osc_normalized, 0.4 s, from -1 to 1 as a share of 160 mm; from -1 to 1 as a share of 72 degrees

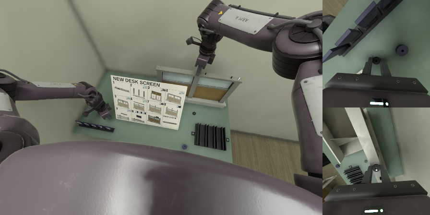R 636 -92 281, -1 0 -100, 97 -26 0, 23. L 391 427 13, 0 0 -100, 71 70 0, 23. Base. Camera 121 15 772, 47 9 -88, 19 -98 0

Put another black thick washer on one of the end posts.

[0.000, 0.000, -0.002, 0.000, 0.000, 0.000, 0.28, 0.000, 0.000, 0.000, 0.000, 0.000, 0.000, 1.00, 0.000, 0.000, 0.000]
